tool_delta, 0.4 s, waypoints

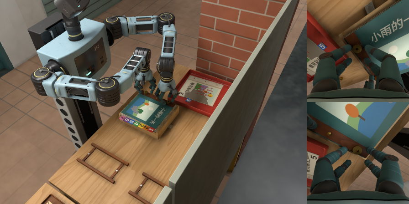R -84 955 1034, 0 100 0, -100 0 4, 41, tips 19 -31 131, 19 26 131, -19 25 131, -19 -25 131. L 26 955 954, -1 100 0, -91 -1 -42, 29, tips 18 23 131, 19 -22 131, -19 -23 131, -19 23 131. Base. Camera 1048, -3 71 70, 100 5 0

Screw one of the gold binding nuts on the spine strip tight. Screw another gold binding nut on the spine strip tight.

R507515500500500389493t500506500i500499500m500501500r500499500 L507514500500501388501i500500500m500500500r500500500 B500501501
